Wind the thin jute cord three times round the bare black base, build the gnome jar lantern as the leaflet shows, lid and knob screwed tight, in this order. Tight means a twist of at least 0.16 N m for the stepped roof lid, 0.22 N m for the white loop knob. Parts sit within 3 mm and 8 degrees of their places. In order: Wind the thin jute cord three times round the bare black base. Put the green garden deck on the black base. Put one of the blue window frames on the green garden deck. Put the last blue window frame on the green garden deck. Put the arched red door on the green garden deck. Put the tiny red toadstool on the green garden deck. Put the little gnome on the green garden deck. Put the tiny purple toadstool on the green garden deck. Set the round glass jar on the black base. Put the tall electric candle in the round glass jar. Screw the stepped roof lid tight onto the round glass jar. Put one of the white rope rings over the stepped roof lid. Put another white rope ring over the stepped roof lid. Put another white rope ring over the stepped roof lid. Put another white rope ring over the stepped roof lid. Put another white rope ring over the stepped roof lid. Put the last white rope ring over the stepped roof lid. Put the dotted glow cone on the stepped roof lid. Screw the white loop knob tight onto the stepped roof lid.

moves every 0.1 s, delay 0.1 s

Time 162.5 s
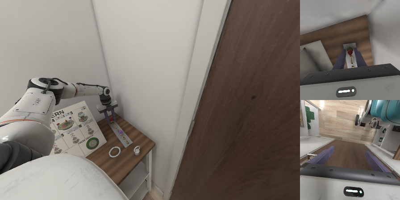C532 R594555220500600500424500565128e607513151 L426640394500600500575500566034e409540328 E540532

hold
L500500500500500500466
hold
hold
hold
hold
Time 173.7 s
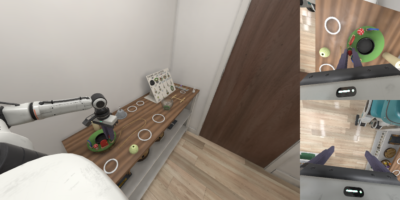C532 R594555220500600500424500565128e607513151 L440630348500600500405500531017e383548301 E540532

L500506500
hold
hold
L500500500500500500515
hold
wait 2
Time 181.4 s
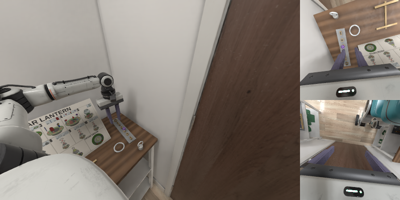C532 R594555221500600500424500565128e607513151 L447610365500600500426500433038e392542314 E540532

hold
L505508508
L510516518500499500500
L513524524
L514528526500499500500
L510527518
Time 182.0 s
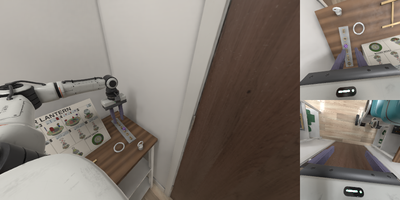C532 R594555220500600500424500565128e607513151 L450616371500600500426500433038e397540319 E540532

L505522509
L501512502
hold
L500500500
hold
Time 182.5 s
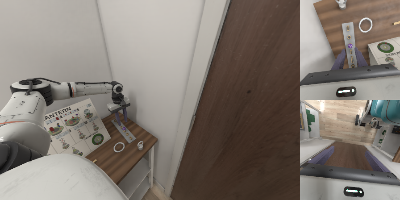C532 R594555220500600500424500565128e607513151 L453625376500600500427500432038e403539324 E540532

hold
L502509497500501500500
L503519494500502500500
L502526495
L501526498
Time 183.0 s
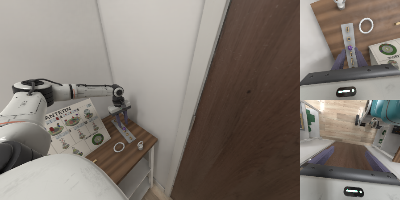C532 R594555220500600500424500565128e607513151 L454631375500600500425500433038e403540324 E540532

L500522500
L500516500
L500509500
hold
hold
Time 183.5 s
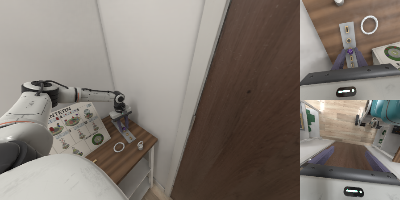C532 R594555220500600500424500565128e607513151 L454640375500600500425500434038e406542326 E540532

L500500500500500500461
hold
hold
hold
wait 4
L500490500
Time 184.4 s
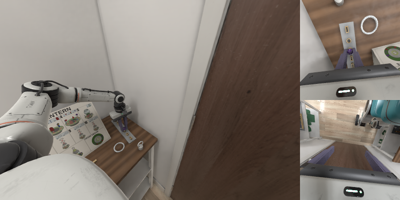C532 R594555220500600500424500565128e607513151 L454640375500600500425500434022e406542326 E540532

L500480500500502500500
L499475499500510500500
L498475498500521500500
L496480497500535500500
L495485495500546500500
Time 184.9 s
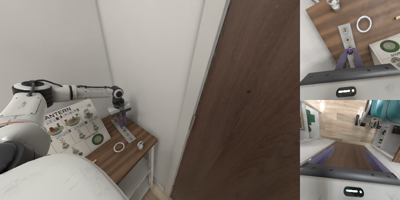C532 R594555220500600500424500565128e607513151 L454630374500600500416500446022e402541323 E540532

L494487495500551501500
L494487495500552501500
L494488495500552500500
L494488495500552500500
L494488495500552501500
